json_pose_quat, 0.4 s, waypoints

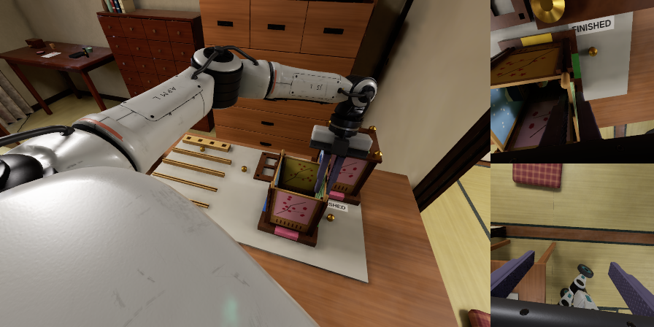R 400 -570 501, 0 0 -100, -91 -41 0, 128. L 522 165 178, -26 -13 -96, 45 -89 0, 15. Base. Head 46 45. Camera 126 59 622, 49 52 -70, 73 -69 0
{"right": {"position": [0.400, -0.570, 0.501], "rotation": [0.001, 0.839, -0.544, 0.001], "gripper": 0.128}, "left": {"position": [0.522, 0.165, 0.178], "rotation": [0.034, 0.962, 0.230, -0.146], "gripper": 0.015}, "base": [0.000, 0.000, 0.000], "head": [0.811, 0.780]}

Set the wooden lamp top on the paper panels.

{"right": {"position": [0.401, -0.570, 0.501], "rotation": [0.000, 0.843, -0.538, 0.001]}, "left": {"position": [0.529, 0.173, 0.248], "rotation": [0.037, 0.961, 0.233, -0.145], "gripper": 0.042}, "head": [0.808, 0.780]}
